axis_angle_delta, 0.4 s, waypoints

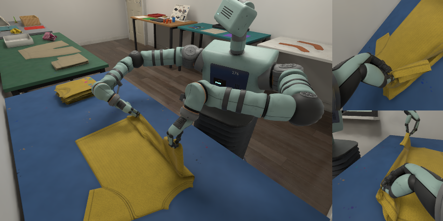R 471 -307 49, -65 14 -75, 27 96 -5, 0, tips 12 39 102, 18 46 104, 4 47 105. L 568 7 110, -10 2 -99, -97 21 11, 0, tips 14 -36 103, 19 -47 105, 4 -44 103. Base. Camera 959 270 582, -64 -51 -57, -62 78 0

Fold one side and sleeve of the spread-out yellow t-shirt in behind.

right position: 2.1 -0.5 -0.2; rotation: 0.19 0.98 -0.03 1.5; thumb: 0.4 2.1 -1.2; index: -0.2 -1.6 -0.8; middle: 0.0 -1.0 -0.5
left position: 3.7 -0.8 -0.9; rotation: 0.20 0.98 0.04 0.7; thumb: 0.2 -2.3 -1.3; index: -0.2 1.9 -0.9; middle: 0.0 0.6 -0.3
base: 0.0 0.0 0.0
